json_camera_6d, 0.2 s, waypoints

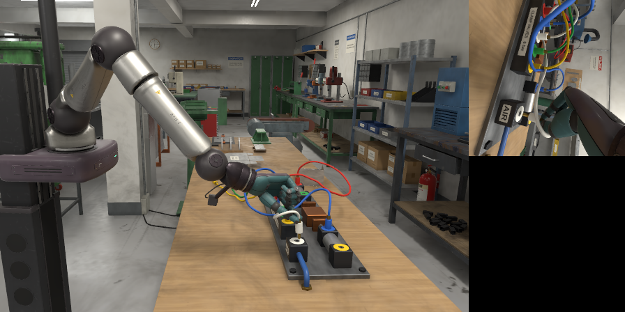R 148 143 862, 66 67 -32, 61 -23 76, 0, tips 15 35 126, 16 53 126, 6 44 67, -10 42 59, -22 41 53. Base. Camera 450, 1 -97 -22
{"arm": {"position": [0.148, 0.143, 0.862], "rotation": [-0.436, 0.701, 0.565, 0.606, -0.235, 0.760], "gripper": 0.000, "thumb": [0.015, 0.035, 0.126], "index": [0.016, 0.053, 0.126], "middle": [0.006, 0.044, 0.067], "ring": [-0.010, 0.042, 0.059], "little": [-0.022, 0.041, 0.053]}, "base": [0.000, 0.000, 0.000]}

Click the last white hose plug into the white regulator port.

{"arm": {"position": [0.147, 0.148, 0.866], "rotation": [-0.498, 0.690, 0.526, 0.607, -0.156, 0.779], "gripper": 0.001, "thumb": [0.015, 0.046, 0.123], "index": [0.017, 0.044, 0.123], "middle": [0.006, 0.045, 0.066], "ring": [-0.010, 0.042, 0.059], "little": [-0.021, 0.041, 0.053]}, "base": [0.000, 0.000, 0.000]}
